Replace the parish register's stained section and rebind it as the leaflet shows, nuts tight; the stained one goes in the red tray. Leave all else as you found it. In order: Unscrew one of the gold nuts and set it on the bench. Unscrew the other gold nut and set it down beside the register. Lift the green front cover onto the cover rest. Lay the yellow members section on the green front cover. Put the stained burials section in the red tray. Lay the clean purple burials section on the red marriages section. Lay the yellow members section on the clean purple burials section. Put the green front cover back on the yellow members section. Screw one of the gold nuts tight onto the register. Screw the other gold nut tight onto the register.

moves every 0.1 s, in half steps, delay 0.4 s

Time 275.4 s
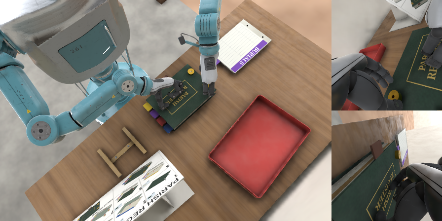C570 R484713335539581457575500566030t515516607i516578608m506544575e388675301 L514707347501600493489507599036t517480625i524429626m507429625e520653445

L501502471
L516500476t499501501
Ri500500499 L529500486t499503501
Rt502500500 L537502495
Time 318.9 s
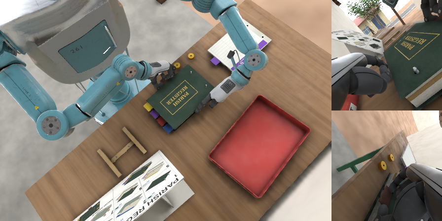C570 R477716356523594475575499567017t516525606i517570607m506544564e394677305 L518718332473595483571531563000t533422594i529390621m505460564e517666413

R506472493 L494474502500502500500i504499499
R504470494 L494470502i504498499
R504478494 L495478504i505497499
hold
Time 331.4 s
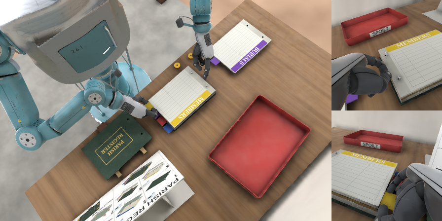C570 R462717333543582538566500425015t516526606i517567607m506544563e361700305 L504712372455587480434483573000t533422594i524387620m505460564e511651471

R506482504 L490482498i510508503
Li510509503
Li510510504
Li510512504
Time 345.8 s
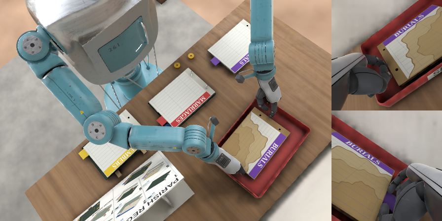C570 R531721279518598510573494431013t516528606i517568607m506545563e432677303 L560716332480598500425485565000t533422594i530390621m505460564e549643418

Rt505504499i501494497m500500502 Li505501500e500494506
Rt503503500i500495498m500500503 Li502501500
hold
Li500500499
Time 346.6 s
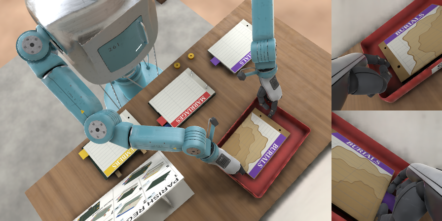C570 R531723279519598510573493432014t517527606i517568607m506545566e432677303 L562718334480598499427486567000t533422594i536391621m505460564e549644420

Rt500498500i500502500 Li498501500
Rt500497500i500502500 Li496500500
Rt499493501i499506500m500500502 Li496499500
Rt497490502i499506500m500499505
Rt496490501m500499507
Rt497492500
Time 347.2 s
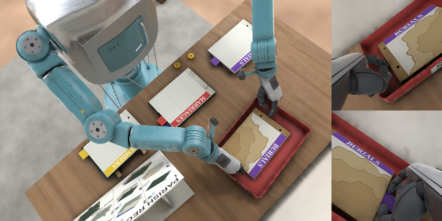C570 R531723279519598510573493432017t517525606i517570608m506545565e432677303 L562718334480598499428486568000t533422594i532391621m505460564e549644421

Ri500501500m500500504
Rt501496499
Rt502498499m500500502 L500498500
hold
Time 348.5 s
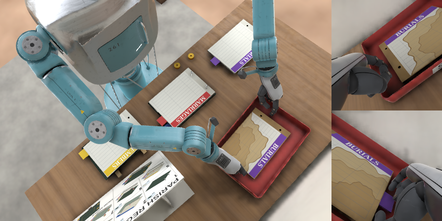C570 R531721279519598510573493432030t516515607i516577608m506544574e432677303 L562716334480598499428486568000t533422594i529390621m505460564e549643421

R429498584520512485500e421550477 L456498566490508517500e503506585
R429500589522512484500e425552488 L455502569490510517500e500510587
R427502589520512485500e431550496 L455504569488510518500e493518587
R429504589520512485500e436550503 L455504569488510518500e489522587
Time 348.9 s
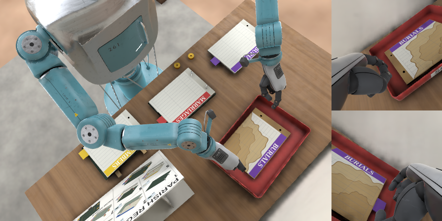C570 R527709283522597513571493430029t516517607i516577608m506544574e426675298 L560704338477597497430485570000t533422594i529390621m505460564e550639429

R432502585520512485500e443546509 L456502566490510517500
R435502582520510485500e450542515 L460502560490510517500
R447502566515508489500 L468502548492508512500
R465502545510506494500 L478502535495506509500
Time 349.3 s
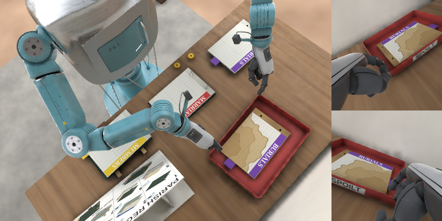C570 R512709302535591523564495423029t516517607i516577608m506544574e410686295 L550704352465593491437483575000t533422594i529390621m505460564e550641447

R483502522 L490502517
R495502509
R501502502503500501500 L499502498501500502500
hold
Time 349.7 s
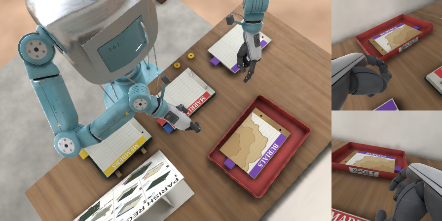C570 R499708318546583530557498418029t516517607i516577608m506544574e400695297 L542704365455588487443483581000t533422594i529390621m505460564e546646463

L500500500
B499499501
B492494506
B480486516
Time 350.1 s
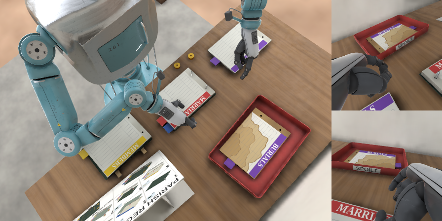C570 R497709322548582532556500417029t516517607i516577608m506544574e398697298 L540704367453587487445483582000t533422594i529390621m505460564e546647466

B468478525
B461472531
B461471532
B466475528
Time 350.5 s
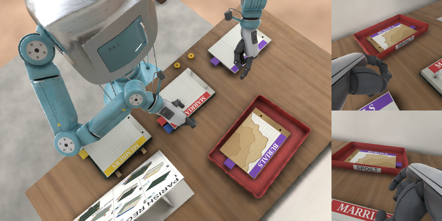C570 R497709322547582533556501417029t516517607i516577608m506544574e398697298 L540705368452587486444482581000t533422594i529390621m505460564e544647467

B476483520
R502502499 B489492509
hold
hold
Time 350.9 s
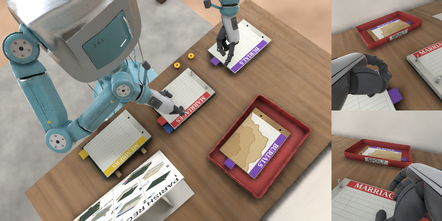C570 R485708334544582536563500423029t516517607i516577608m506544574e389697301 L524704383454587482437483576000t533422594i529390621m505460564e520647482

L500500500
hold
hold
hold
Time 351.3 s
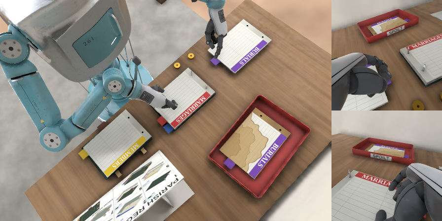C570 R480709338543582538566500425029t516517607i516577608m506544574e385697302 L517704389455587480435482574000t533422594i529390621m505460564e509647487

R515500515 L515500515
R535500531 L535500531
R556500550 L556500550
R569498560 L569500562
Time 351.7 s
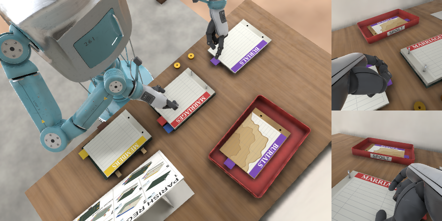C570 R481709338543582538566500425029t516517607i516577608m506544574e386697302 L517704389454587481435482574000t533422594i529390621m505460564e510647487

R576498568e584494551 L576500568
R578500571e582488556 L578502571
R580500571e578486562 L580500571
R580498571e575480564 L580500571
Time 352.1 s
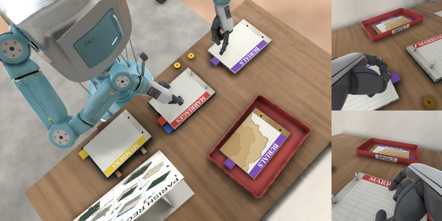C570 R487709344543582538566501425029t516517607i516577608m506544574e394698307 L524704395454587481435482574000t533422594i529390621m505460564e508648491

R579498573e575458553 L580500571
R579500573e574436542 L578502571
R576504568e570426542 L574504568
R568508558e558430545 L567510561
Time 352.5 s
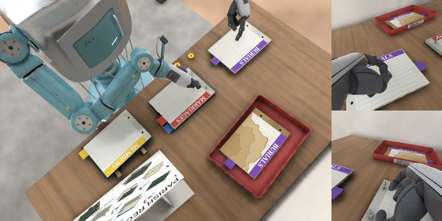C570 R504709358542582538566501425028t516517607i516577608m506544574e411696319 L540704409454587480435482574000t533422594i529390621m505460564e505649495

R545518540e536452535 L544520538
R523528519e516476517 L519530518
R509522505e504492505 L504522505
R503508501500498500500
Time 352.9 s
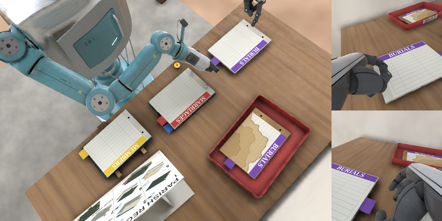C570 R520709374542582538566500425029t516517607i516577608m506544574e427684329 L557705424454587480435482574000t533422594i529390621m505460564e506649493

R498502501500498500500 L500502500
hold
R500504500 L499502498
R500516500e501498497 L499516498
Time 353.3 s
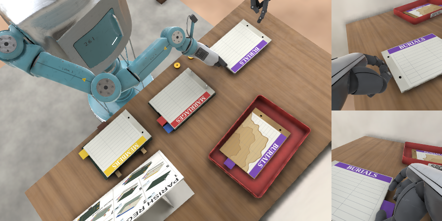C570 R527713379543582538566500425029t516517607i516577608m506544574e432677335 L563709430454587480435482574000t533422594i529390621m505460564e508650490

R500530500e501496497 L498530496
R501532497 L498534496
R500526500 L499528498
R499516503 L498516501
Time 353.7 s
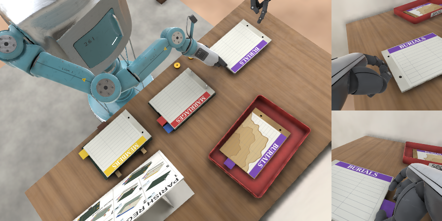C570 R527714379543582538567500425029t516517607i516577608m506544574e432677334 L563709430454587481435482574000t533422594i529390621m505460564e508650490

R501506502 L499506498
hold
L500500500
Rt501504500i500497500
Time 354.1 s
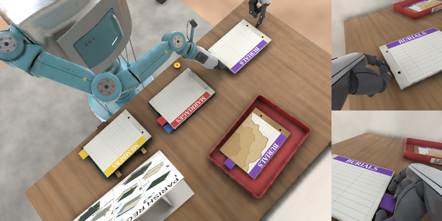C570 R527720379543582538567500425029t516517607i516577608m506544574e432678335 L562716429454587481435482574000t533422594i529390621m505460564e509652489

Rt502509500i501492500
Rt501508500i500496500 L499500498
Rt500504499i500497499m500500499
Rt500507497i501493497m500500497
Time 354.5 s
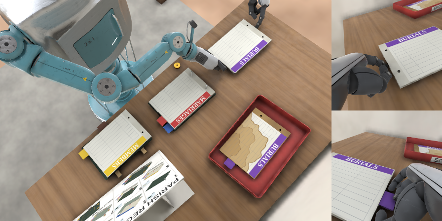C570 R527720379543582538567500425028t516517607i516577608m506543574e432678335 L562716429454587481435482574000t533422594i529390621m505460564e509652489

Rt501511496i502488495
Rt501511496m500500497
Rt501513496i502489496m500500497
Rt501511497i502490497m500500497
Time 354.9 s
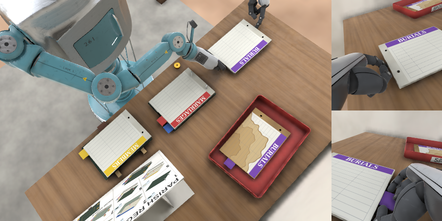C570 R527720379543582538567500425018t517524607i517571607m506544573e432678335 L562716429454587481435482574000t533422594i529390621m505460564e509652489

Rt501506498i501493498m500500497
Rt501507497m500500497
R503502501t501509497i501491497m500500497 L499500498
Rt501509497m500500497
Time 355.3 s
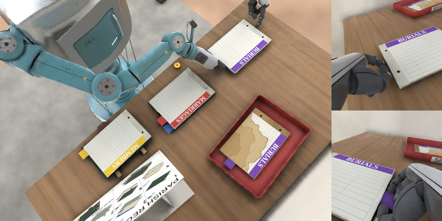C570 R527720380542582538567500426015t517527606i517569607m506544569e432678335 L562716429454587481435482574000t533422594i529390621m505460564e509652489

Rt501510497i502491497m500500497 L499500498
Rt501511496i502489496m500501498 L499500498
R502502504t501513495i502488495 L494500496
R502502506m500501499 L487500495i501500500
R503502507t501514495i502486495 L484500492500500500500
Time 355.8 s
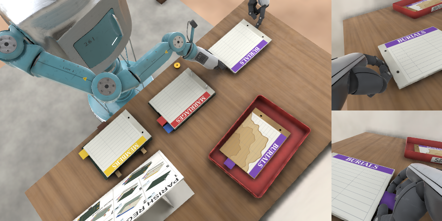C570 R527720379543582538567500426015t517526606i517568607m506544565e432678335 L562716429454587481435482574000t533422594i528390621m505460564e509652489

R506498508 L483500490
R504486509 L485486491
R504470509e506480500 L488472492i507503502
R503458507 L491460493i509504502
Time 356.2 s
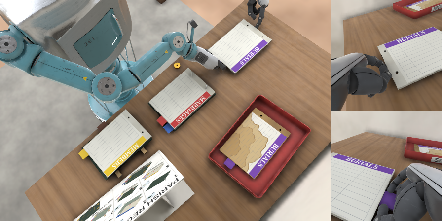C570 R527720380543582538566500425015t517526606i517568607m506545563e432678335 L561716428455587480434483573000t533422594i526389621m505460564e508652490

R503456507 L491460495
R503460507 L493462494i510504502
R503464507 L492466492i510505502
R503476507 L492478492i511504501
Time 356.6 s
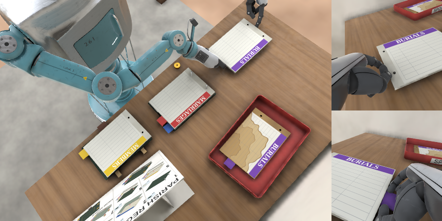C570 R527718380543582538566500425015t515527606i517568607m506545563e433677335 L560713428456587480433483572000t533422594i523387620m505460564e507651492

hold
R504496509 Li510503500
L491498493i510504501
Rt504514495 Li510506501 B500500499
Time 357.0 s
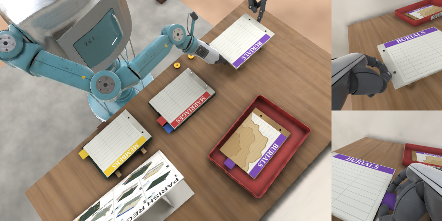C570 R527710380543582538566500425015t515527606i517568607m506545563e433673334 L560706428456587479432482571000t533422594i524387621m505460564e506650494

Li510507502 B500498489
Li511508502 B500495472
Li511508502 B500492455
B499489446
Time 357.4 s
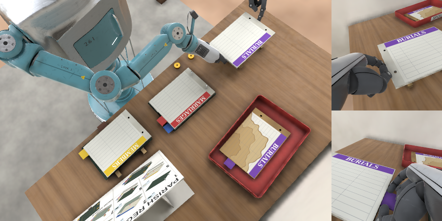C570 R527709379543582538566500425015t515527606i517568607m506545563e433673334 L560704428456587479432482571000t533422594i526387620m505460564e506650494

Li511507501 B499489445
Li511507501 B499491453
R507496512 B500494468
B500498486
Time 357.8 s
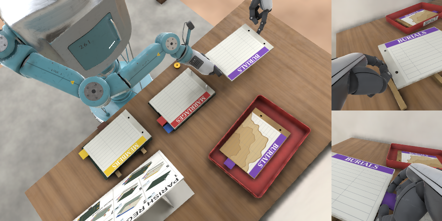C570 R521709364546582533558500419015t515527606i517568607m506545563e425673329 L558704409454587484439482577000t533422594i527390621m505460564e510650483

hold
hold
hold
Li511505501
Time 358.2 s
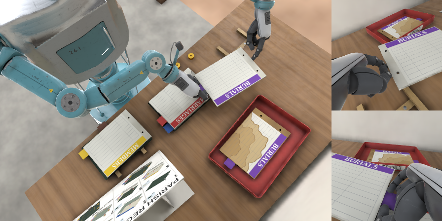C570 R510709345550582528548500412015t515527606i517568607m506545563e409673321 L553704385453587490449482584000t533422594i528391621m505460564e514650462

Rt506514495
hold
Li511505501
hold
